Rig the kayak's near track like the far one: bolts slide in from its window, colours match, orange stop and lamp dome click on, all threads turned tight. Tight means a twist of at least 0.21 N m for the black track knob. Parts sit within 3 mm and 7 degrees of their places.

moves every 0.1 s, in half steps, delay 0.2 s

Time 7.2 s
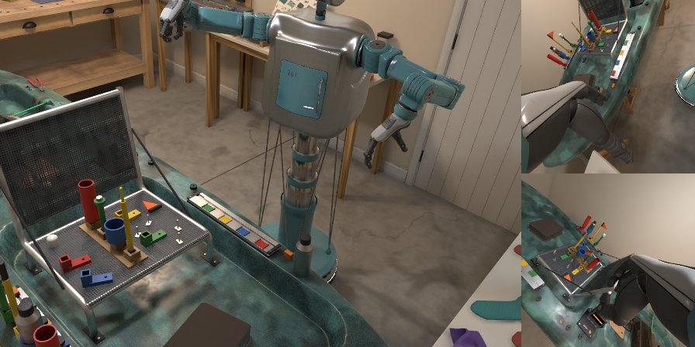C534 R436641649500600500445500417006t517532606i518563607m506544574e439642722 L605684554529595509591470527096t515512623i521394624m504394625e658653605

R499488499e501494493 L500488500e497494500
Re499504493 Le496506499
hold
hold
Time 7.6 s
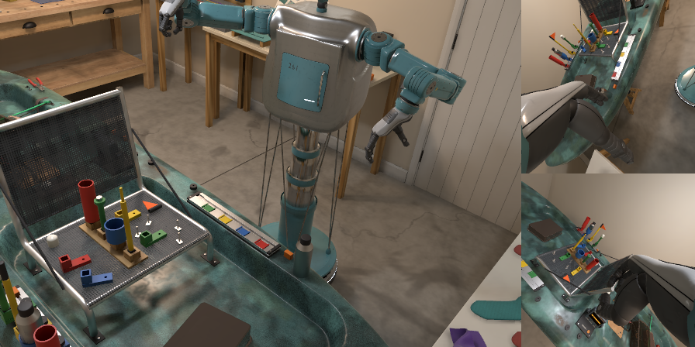C534 R436637649500600500445500417006t517532606i518563607m506544574e439638721 L605680554529595509591470527096t515512623i521394624m504394625e657649605

hold
hold
B502500502
B511502511
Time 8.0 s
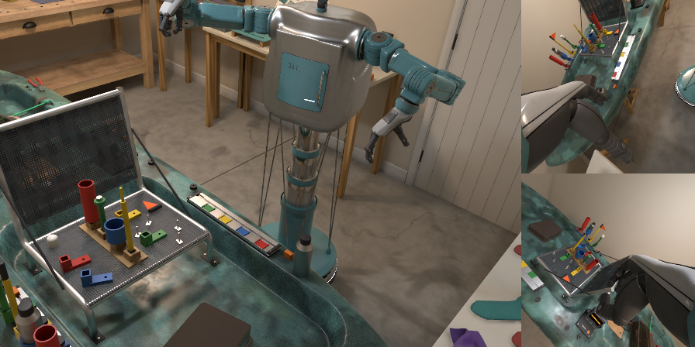C534 R436637649500600500445500417006t517532606i518563607m506544574e439638721 L605680554529595509591469527096t515512623i521394624m504394625e657650605

B524504524
B537507537
B548510548
B554511555
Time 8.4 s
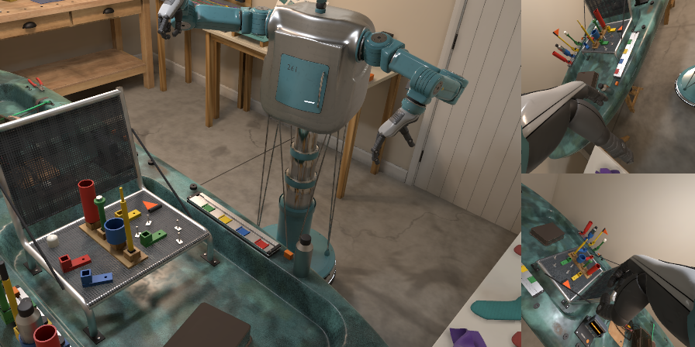C534 R437637637500600499449499414006t517532606i518563607m506544574e437638712 L610679550529595510590470532096t515512623i521394624m504394625e658649603

B557512557
B556512556
B551511552
B543508544
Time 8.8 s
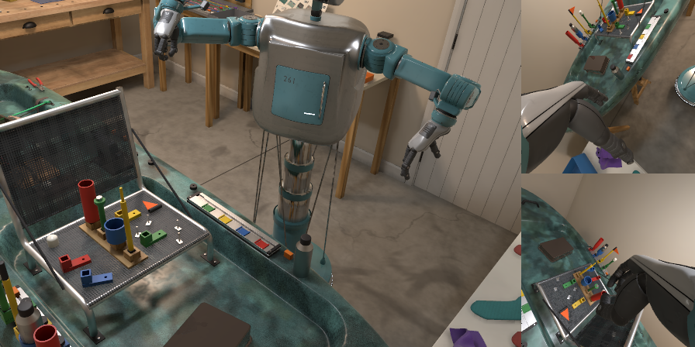C534 R442637591500600500464500407006t517532606i518563607m506544574e430638668 L628680535527595515583470546096t515512623i521394624m504394625e666649597

B532506533
B519504520
hold
hold
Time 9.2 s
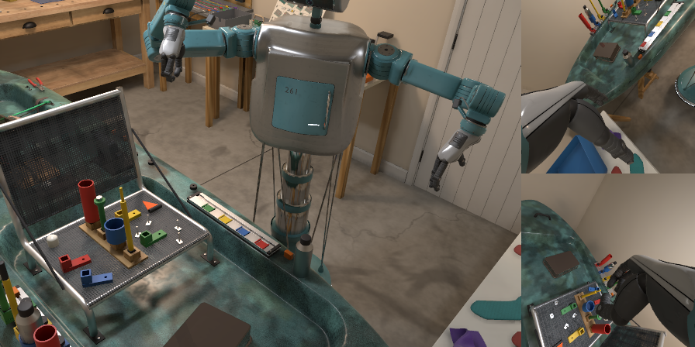C534 R452637557500600501477501403006t517532606i518563607m506544574e430638627 L643680526524595518577469557096t515512623i521394624m504394625e674649592

hold
hold
hold
hold
